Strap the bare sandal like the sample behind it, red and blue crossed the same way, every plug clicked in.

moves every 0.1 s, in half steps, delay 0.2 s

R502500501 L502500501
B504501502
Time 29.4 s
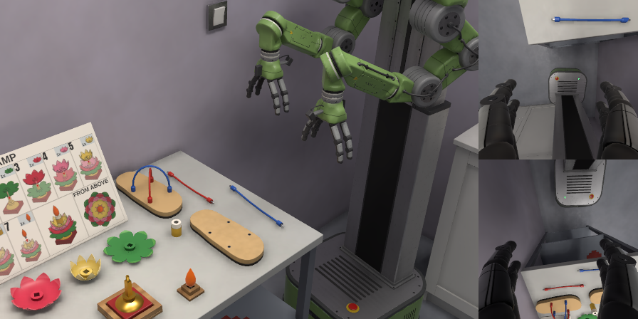C533 R528738713500600500560500420126t518426647i518574647m482574647r482426647e586702755 L567738644500600500440500580126t518574647i518426647m482426647r482574647e635701669

B514504508
B527507515
B539511522
B547513526
B551515528
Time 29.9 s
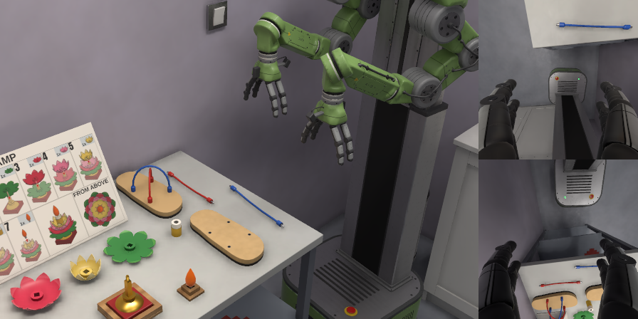C533 R525737708500600499561500421126t518426647i518574647m482574647r482426647e581702750 L567737639500600499439500579126t518574647i518426647m482426647r482574647e632701665

B551514528
B545513526
B536510521
L508494510 B525507514
B512503507
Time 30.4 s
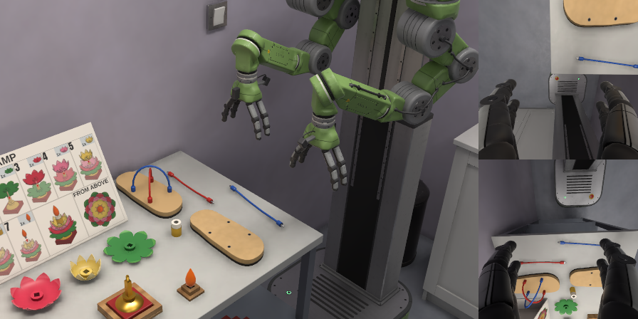C533 R509738671500600501570500428126t518426647i518574647m482574647r482426647e563702723 L557738607500600501430500572126t518574647i518426647m482426647r482574647e622701645

hold
hold
hold
hold
hold
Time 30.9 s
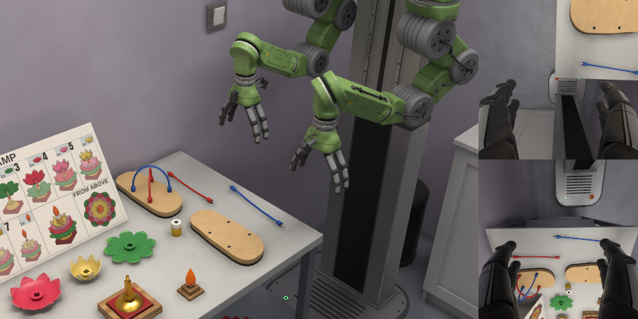C533 R508738666500600500571500430126t518426647i518574647m482574647r482426647e559702717 L557737604500600500429500571126t518574647i518426647m482426647r482574647e620701639

hold
hold
hold
hold
hold
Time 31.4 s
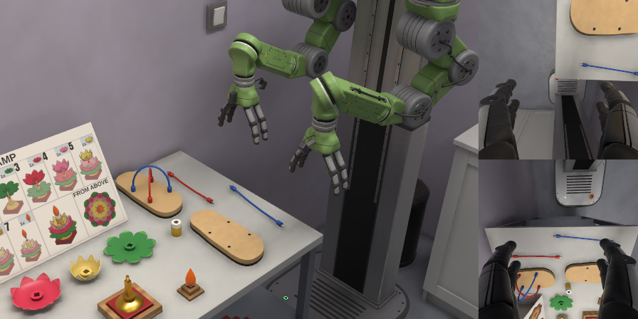C533 R507738665500600500571500430126t518426647i518574647m482574647r482426647e559702716 L557738603500600500429500571126t518574647i518426647m482426647r482574647e620701639

hold
hold
hold
hold
hold
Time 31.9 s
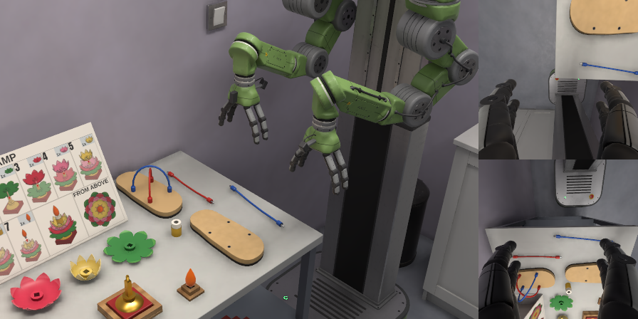C533 R507738666500600500571500430126t518426647i518574647m482574647r482426647e559702716 L557738603500600500429500571126t518574647i518426647m482426647r482574647e620701639

hold
hold
hold
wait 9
R488506486499508502500t500504500i500496500m500496500r500504500 L482500511499508502500t500495500i500505500m500505500r500495500
R473516473496516505500t500510500i500490500m500490500r500510500 L458504524498514503500t500490500i500510500m500510500r500490500
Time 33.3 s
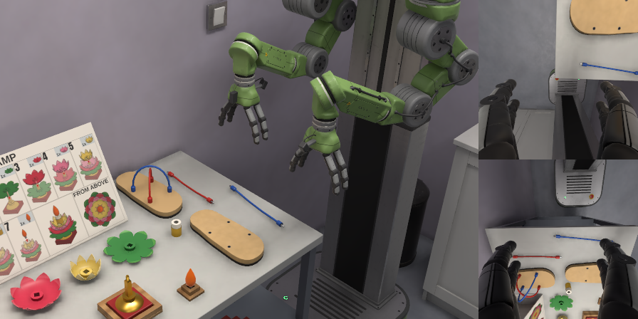C533 R507738666500600500571500430126t518426647i518574647m482574647r482426647e559702716 L557738603500600500429500571126t518574647i518426647m482426647r482574647e620701639

R456526455495526506500t500512500i500489500m500489500r500512500e466534468 L433510537499520502500t500488500i500512500m500512500r500488500e485506494
R443532446494534508500t500510500i500489500m500489500r500511500e478516479 L414514549501526498500t500490500i500511500m500511500r500489500e443508486
R433532443493536510500t500507500i500489500m500489500r500511500 L407518556502528497500t500493500i500511500m500511500r500489500
R429528445493538510500t500505500i500489500m500489500r500511500 L406518557502530497500t500495500i500511500m500511500r500489500
R422524455494540508500t500505500i500489500m500489500r500511500e473522473 L410518558503536500500t500495500i500511500m500511500r500489500e428492497
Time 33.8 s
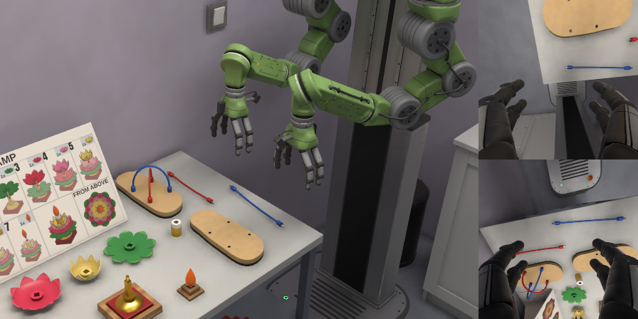C533 R497744656495600497554501416105t518440647i518560647m482560647r482440647e552707710 L541740612500600500442501582104t518560647i518440647m482440647r482560647e612702637

R416520468497540508500t500506500i500489500m500489500r500511500 L411518556503540500500t500494499i500511499m500511499r500489499e430484503
R410506494499540502500t500507500i500489496m500489496r500511496 L414520556502544501500t500493500i500511495m500511495r500489495e431486506
R407492521500540497500t500508500i500489491m500489491r500511491 L418520554500548503500t500492500i500512490m500512490r500488490
R416478547500536493500t500509499i500488485m500488485r500512485 L419518552500552503500t500491499i500513485m500513485r500487485
R427470565500532490500t500509495i500489487m500489487r500511487 L420518551500556503500t500491495i500511488m500511488r500489488
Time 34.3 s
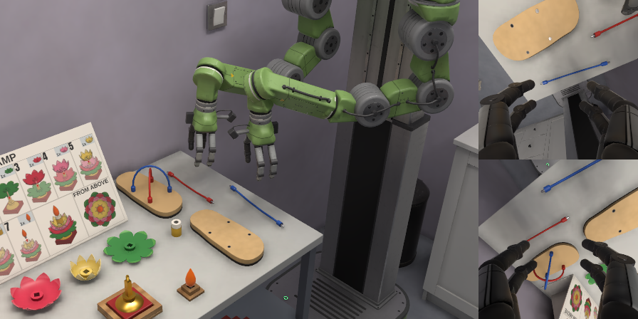C533 R474749648490600498521501402078t518449647i518543645m482543645r482458645e538709697 L517746627504600500475501597077t518551647i518458644m482458644r482542644e592700636

R440462578500534490500t500509492i500489492m500489492r500510492 L424520549500558503500t500491492i500511493m500511493r500489493
R449458579500538490500t500509489i500489497m500489497r500510497 L428520547502560504500t500491489i500510498m500510498r500490498
R456460574497544490500t500512488i500494499m500494499r500506499e462454514 L431518543502560504500t500488489i500505500m500505500r500495500e467496508
R460462565499552492500t500510492i500495500m500495500r500505500e462456514 L434518543502562504500t500490492i500505500m500505500r500495500e441482516
R461470546501558496500t500508495i500495500m500495500r500505500e464466508 L435518541502562504500t500492495i500505500m500505500r500495500e438472517
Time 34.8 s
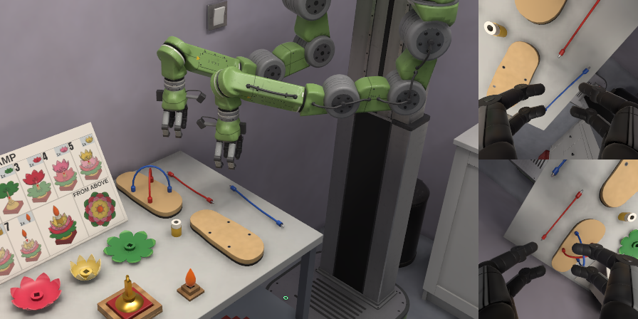C533 R456740666500600499486500401045t518464637i518525631m482525631r482474631e524702697 L496752640503600499527500596044t518536637i518475631m482475631r482525631e573696640

R463480527500562500500t500506499e468476504 L437518538502560504500t500493498i500504500m500504500r500496500e441466516
R463488510503562502500t500505500 L449514529502548504500t500493500
R464492498505560504500t500507500 L465508521502536504500
R473494493504548505500t500504498i500496498m500496498r500504498 L485504511502520504500t500496500
R483496493502534504500t500501500i500499500m500499500r500501500 Lt500500499i500503499m500503499r500497499
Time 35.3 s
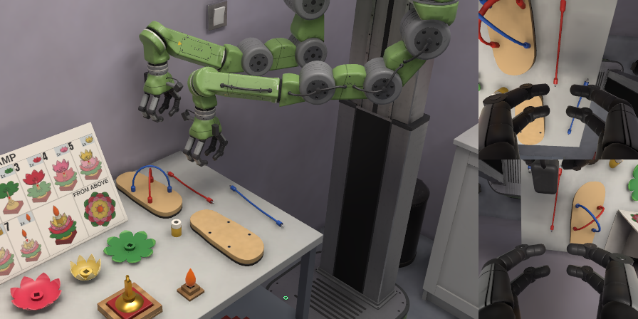C533 R446735675503600498441500420029t518475631i518520631m482520631r482480631e515693698 L481756650502600499568500573027t518523631i518480631m482480631r482520631e557689645

R495498494500518503500t500501499i500497499m500497499r500503499 Lt500498498i500508497m500508497r500492497
Rt500501501i500502501m500502501r500499501 Lt500499500i500500499m500500499r500501500
Li500498501m500498501r500502501
hold
R502498501500500500500
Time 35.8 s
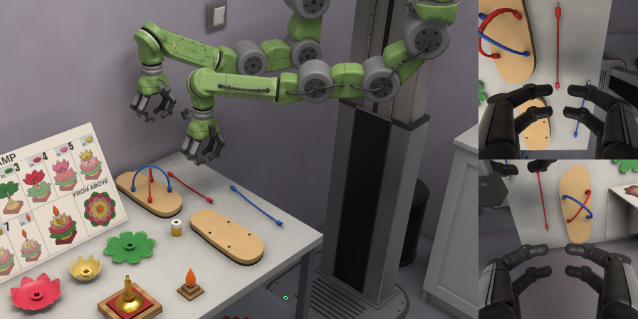C533 R441735674500600500421500439022t518480630i518518630m482518630r482482630e511695697 L478757651500600500574500567019t518519630i518484629m482484629r482517630e556688646

hold
L504496498
hold
hold
hold
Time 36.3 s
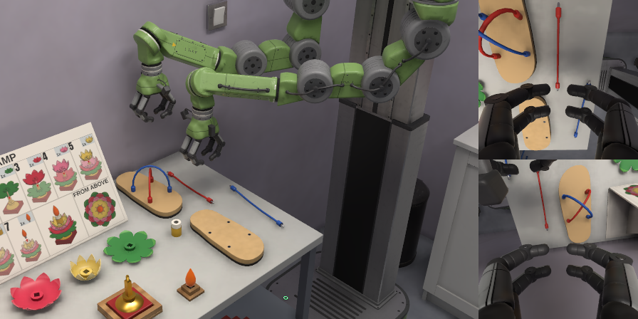C533 R441735674500600500421500439023t518480631i518520631m482520631r482481631e511695697 L478757651500600500574500567022t518519631i518481631m482481631r482519631e556688645

hold
R503508500e500504500 L503508500e497508500
R503522500e500518500 L503522500e497522500
R503538500e498536499 L503536500e497532500
R503546500e498546499 L503546500e497538500
R503544500e498546499 L503546500e497542500
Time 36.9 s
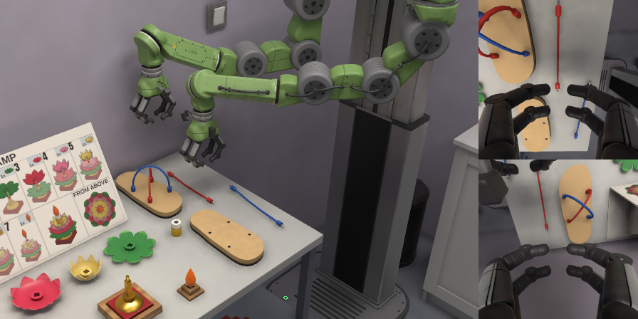C533 R441737674500600500421500439023t518480631i518520631m482520631r482481631e511697697 L478759651500600500574500567022t518519631i518481631m482481631r482519631e556690645

R504540501e498544499 L504542501e498544499
R504542501e498544499 L504542501e498544499
R504540501e498544499 L504540501e497542500
R503542500e496544499 L503540500e497542500
R503536500e496540499 L503536500e497540500
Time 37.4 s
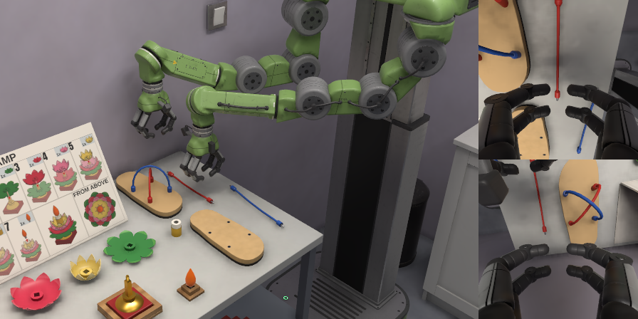C533 R441750674500600500421500439023t518480631i518520631m482520631r482481631e512709697 L478772651500600500574500567022t518519631i518481631m482481631r482519631e556702645

R503524500e496532499 L503526500e498534499
R503508500e494516498
Re497504498
hold
hold
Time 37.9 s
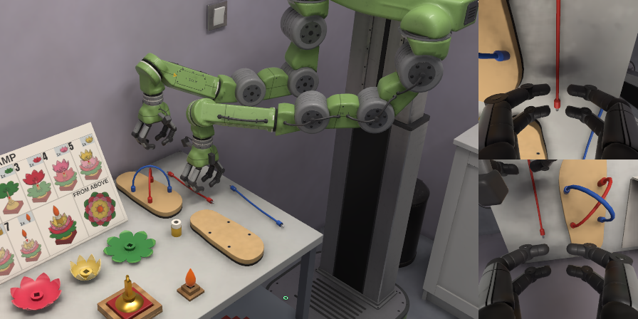C533 R441758674500600500421500439023t518480631i518520631m482520631r482481631e511718697 L478780651500600500574500567022t518519631i518481631m482481631r482519631e556712645

hold
L509524492500498500500
L513546485
L512548487500498500500
L506534495
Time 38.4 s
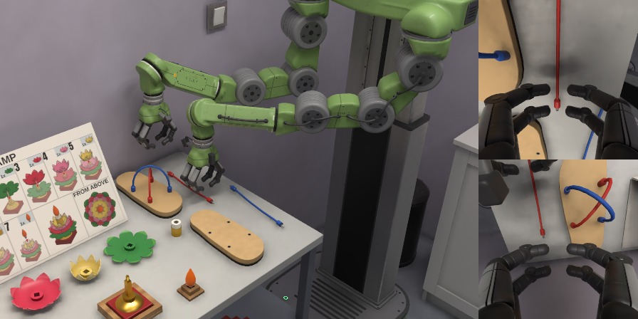C533 R441758674500600500421500439023t518480631i518520631m482520631r482481631e511718697 L479782650500600500574500568022t518519631i518481631m482481631r482519631e556712645

L503524500
L502516501t500497500i500503500m500503500r500497500
L502508501t500494500i500505500m500505500r500495500
L504508501i500505500m500505500
Li500505500m500505500r500495500
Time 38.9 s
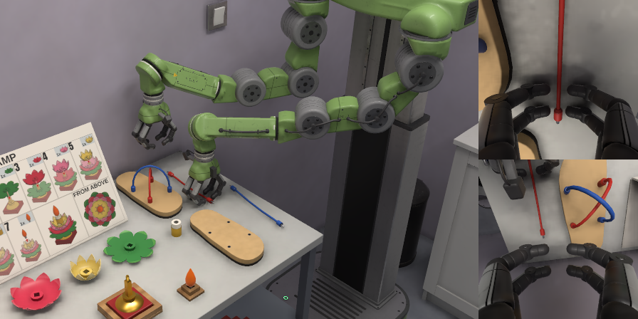C533 R441758674500600500421500439023t518480631i518520631m482520631r482481631e511718697 L479791649500600500573500568021t518519630i518482630m482481631r482519631e556715644

L506508499t500498500i500505500m500505500r500495500
Lt500498500i500505500m500505500
Lt500497500i500504500m500499500r500501500
Lt500497500i500504500
Lt500496500i500504500
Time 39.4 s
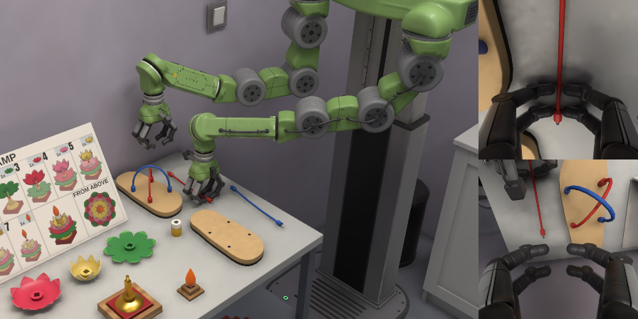C533 R441758674500600500421500439023t518480631i518520631m482520631r482481631e511718697 L479791649500600500573500568008t518513630i518489630m482487630r482514630e556715644

Lt500497501i500504501r500501501
Lt500497501i500504501
Lt500496500i500505500
Lt500500499i500501499
R500498500502498501500 L509508502t500497497i500506496m500506497r500494497
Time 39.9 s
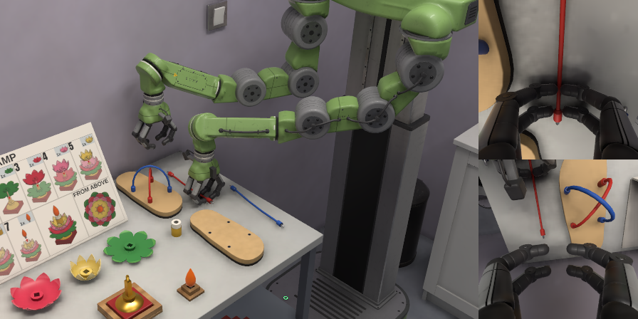C533 R441758674500600500421500439023t518480631i518520631m482520631r482481631e511718697 L479791649499600500573500568002t518510631i518491631m482486630r482515630e556716644

R500492497503486502500 L512496501500498500500t500492494i500515491m500514493r500486492
R498486493506472505500 L516480502503492502500t500486490i500522484m500521486r500478486
R495478489510454510500 L526458502508482509500t500484489i500524482m500523485r500477485
R495470486515440513500 L540446502513472517500t500485490i500522484m500520487r500480487
R497468483517434515500 L550446500515464523500i500523483m500522486r500480487
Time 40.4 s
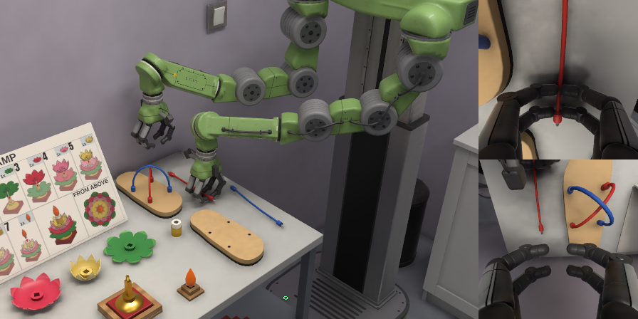C533 R440756673497600503431500428023t518480631i518520631m482520631r482481631e511717696 L481788649498600502570500572000t518509629i518493630m482488629r482511629e558717644

R495468484517434517500 L554448495515460526500t500484489i500524482m500523485r500479486
R492470484517436517500 L553454489513456529500
R492472484519436519500e524498495 L549460484511454533500i500524481r500478486
R492472484521438523500 L547466477507454538500
R493472482520438527500 L544468470505454541500
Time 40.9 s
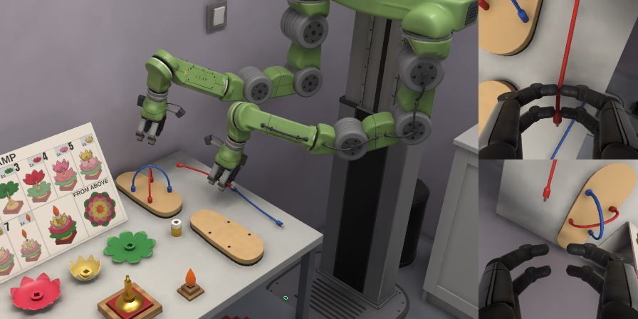C533 R437748669478597511484508402023t518480631i518520631m482520631r482481631e515714693 L493775648471595509540504592000t518509630i518493630m482488629r482511628e583730641

R496472482521442533500e539536504 L540472462500454540500e563522499
R499474482523448537500 L535476456498456540500
R507482478527464545500 L530482450494458542500
R519490474525484551500 L523486445491458543500
R540510472518512543500 L516490437489460542500
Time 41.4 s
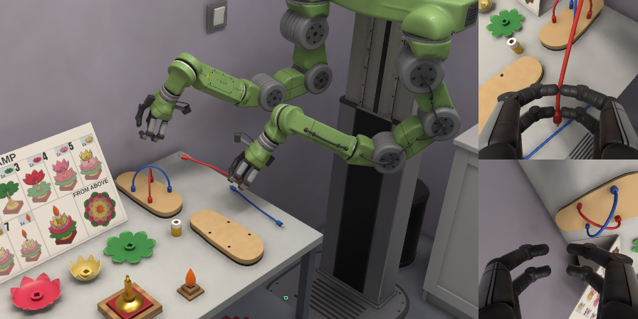C533 R434741664446583511530531410023t518480631i518520631m482520631r482481631e526721694 L502767638438578491497509600000t518509630i518493630m482488629r482511629e611740641

R557526473506538532500 L510492433488462541500
R567536477494552518500 L503496428486464539500
R573542482485556504500 L498498424486466539500
R578544488478556496500 L495502422484470538500
R580544492474554491500e503480485 L491504421486474537500
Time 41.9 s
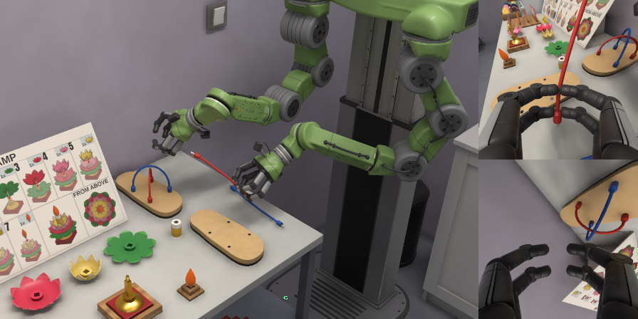C533 R445744658429563530502545411023t518480631i518520631m482520631r482481631e538730693 L504764621424553463462510592000t518509630i518493630m482488629r482511629e627746640

R581544495469552487500 L490506423484476535500
R584546497465550484500 L487508423484478533500
R586548498461548482500 L484512427486482529500
R584546500460546480500 L483514428488484526500
R583546502461542479500 L485518437489486522500
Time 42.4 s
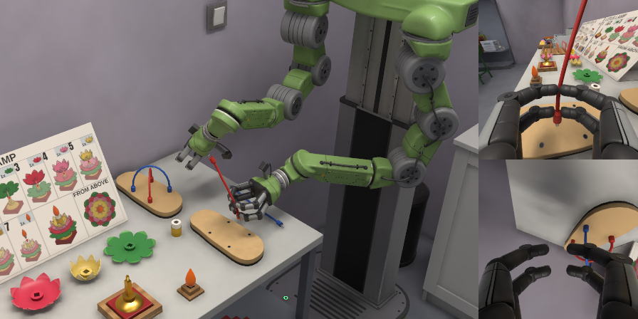C533 R469758656455579541458522412023t518480631i518520631m482520631r482481631e539727691 L501764597424518438438504578000t518509630i518493630m482488629r482511629e627752641

R585548503459540478500e525510543 L486518448489490519500e477506498
R585548506459536475500e532510551 L492518464492492514500e481500496
R581546508462532474500 L495516479497494508500t500487492i500520486m500519489r500483490
R574546507463528476500e536522552 L497510490t500491495i500515491m500513494r500488494
R565542506468524476500 Lt500493496i500512493m500511495r500490495
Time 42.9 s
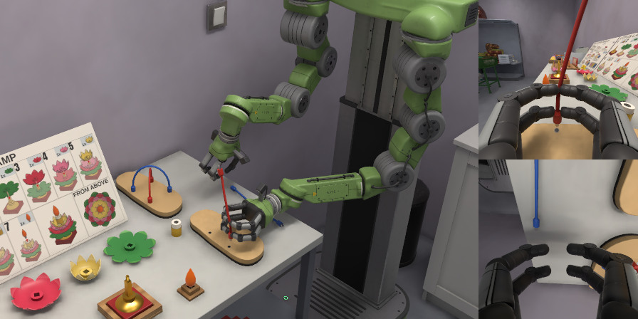C533 R491771656483596520431503427023t518480631i518520631m482520631r482481631e546730701 L498769583428499430430500572000t518509630i518493630m482488629r482511629e618755640

R548534506476516482500 Lt500492496
R529524504485510489500 L503498500t500492495i500513492
R514514501
hold
hold
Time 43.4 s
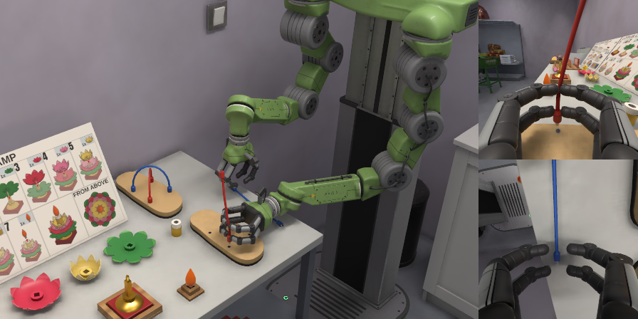C533 R504780656499600501421499439023t518480631i518520631m482520631r482481631e554737712 L497770582429499430430499571000t518509630i518493631m482488630r482512629e616755639

R502498501
R502498501498500499500
hold
L500498503
hold
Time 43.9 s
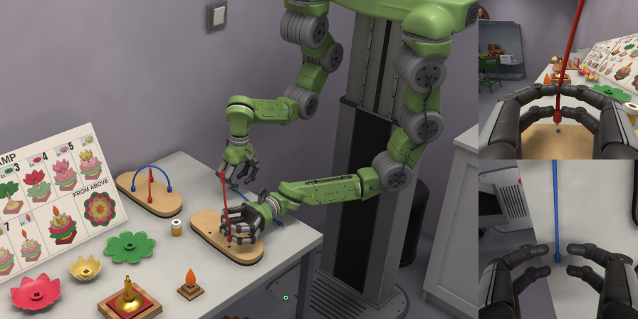C533 R505781656500600500421500439023t518480631i518520631m482520631r482481631e554737712 L497770582429499430430499571000t518509630i518493631m482488630r482512629e616755639

hold
L503498502
hold
hold
hold
R504520501
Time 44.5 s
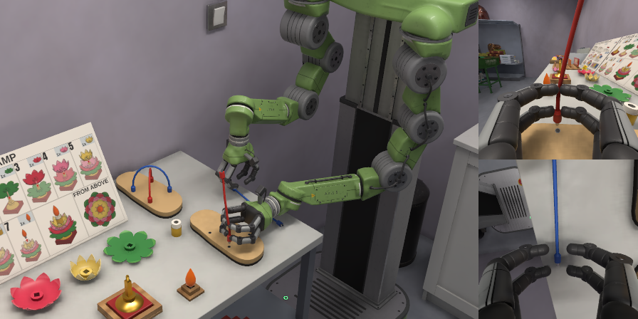C533 R505781656500600500421500439023t518480631i518520631m482520631r482481631e554737712 L497769582429499430430499571000t518509630i518493631m482488630r482512629e616755639

R507540500
R506542499
R503534500
R502524501
R503516502t500503500i500497500m500497500r500503500
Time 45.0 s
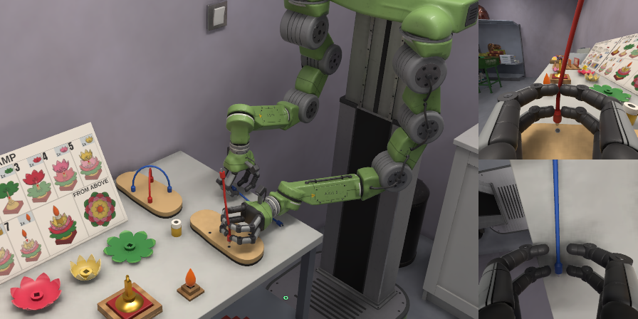C533 R505788656500600500421500439023t518480631i518520631m482520631r482481631e555741713 L497769582429499430430499571000t518509630i518493631m482488630r482512629e616755639

R502510501t500506500i500495500m500495500r500505500
Rt500505500
Ri500495500m500495500r500505500
Rt500502500i500495500m500495500r500504500
Rr500504501
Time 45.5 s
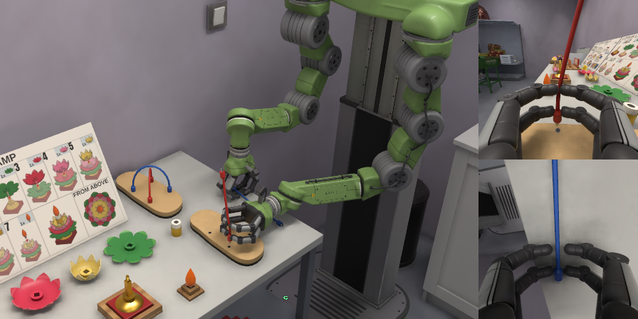C533 R505791656500600499421499439014t518485630i518515630m482516630r482485630e555742713 L498769582429499430430499571000t518509630i518493631m482488630r482512629e616755639

Rt500503501i500496501m500501501r500499501
Rt500503501i500496501
Rt500504500i500495500
Rt500504500i500495500
Ri500495500
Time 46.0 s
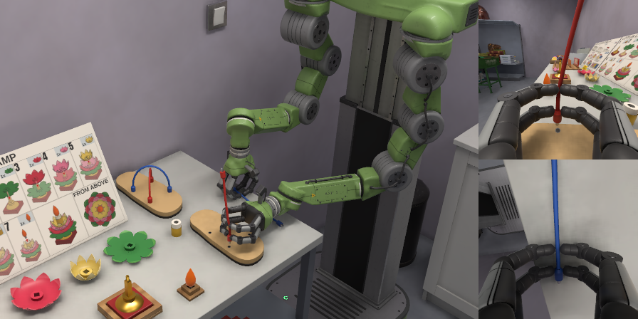C533 R505791656499600499421499439005t518489630i518510630m482514630r482486630e555742713 L498769582429499430430499571000t518509630i518493631m482488630r482512629e616755639

Rt500504500
Rt500501499i500497498m500497499r500502499
Rt500503498i500493496m500493497r500507497 L500500500
Rt500506496i500489494m500489495r500510495 L497502500
Ri500489494m500490495r500510495 L496506499
L499510502
L502514504
